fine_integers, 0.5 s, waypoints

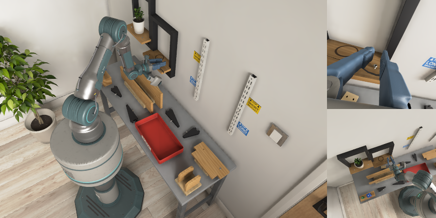R 709 37 310, 94 -31 -17, -31 -95 -1, 20. Base. Camera -306 -725 1373, 51 38 -77, 61 -79 2
70884,3706,31049,22315,-3661,18828,1954,0,0,0

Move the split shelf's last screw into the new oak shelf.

70969,3897,29101,22316,-3663,18827,1954,-6,-3,-1
